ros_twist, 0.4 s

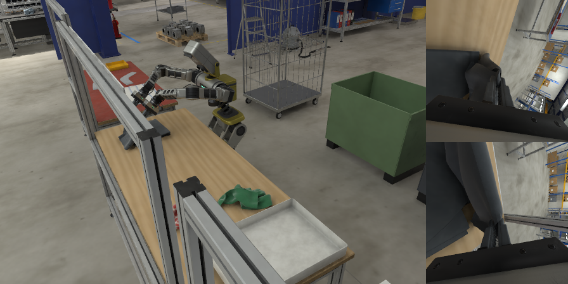R 618 -186 988, 78 4 -63, 63 4 78, 7. L 607 25 988, 78 4 -62, 62 3 78, 7. Base. Camera 1125 2051 1977, -39 -76 -51, -87 49 -6

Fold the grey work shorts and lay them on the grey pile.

right_twist: {linear: {x: -0.072, y: 0.003, z: -0.043}, angular: {x: -0.01, y: 0.05, z: 0.00}}
right_gripper: {position: 0.005}
left_twist: {linear: {x: -0.073, y: 0.003, z: -0.042}, angular: {x: 0.01, y: 0.06, z: 0.02}}
left_gripper: {position: 0.005}
cmd_vel: {linear: {x: 0.000, y: 0.000}, angular: {z: 0.000}}
